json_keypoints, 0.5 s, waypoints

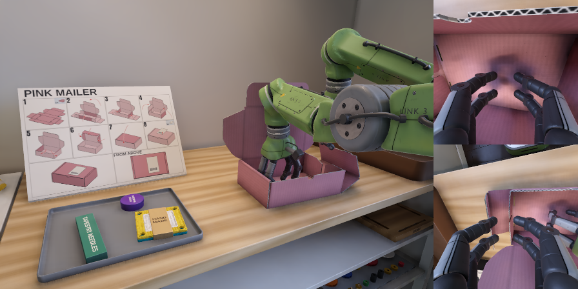R 526 -100 142, 9 -20 -97, 10 98 -20, 26, tips 18 -21 147, 18 21 146, -18 21 147, -18 -21 147. L 568 42 22, 5 -20 -98, 9 98 -19, 27, tips 18 21 145, 18 -23 146, -18 -22 147, -18 24 147. Base. Camera 15 547 353, 84 -45 -29, -46 -89 3
{"right": {"points": [514.7, -75.4, 259.1, 523.7, -122.5, 146.7, 528.3, -77.3, 137.7], "thumb": [18.1, -21.3, 146.9], "index": [18.4, 21.0, 146.4], "middle": [-18.4, 21.0, 146.7], "ring": [-18.4, -21.0, 146.6]}, "left": {"points": [562.3, 66.3, 139.1, 570.0, 65.5, 17.0, 565.9, 19.2, 26.2], "thumb": [18.3, 20.7, 145.3], "index": [18.4, -22.7, 146.4], "middle": [-18.4, -22.4, 146.5], "ring": [-18.4, 23.6, 147.0]}, "base": [0.0, 0.0, 0.000]}

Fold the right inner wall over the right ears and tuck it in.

{"right": {"points": [517.7, -192.8, 265.7, 536.9, -190.8, 143.1, 538.8, -129.4, 161.0], "thumb": [18.1, -30.2, 146.9], "index": [18.4, 29.8, 146.4], "middle": [-18.4, 29.8, 146.7], "ring": [-18.4, -29.8, 146.6]}, "left": {"points": [559.6, 67.5, 122.0, 568.7, 73.6, -1.9, 562.9, 10.0, 11.8], "thumb": [16.6, 38.0, 150.3], "index": [18.4, -23.1, 146.4], "middle": [-18.4, -22.5, 146.4], "ring": [-18.4, 23.8, 147.3]}}
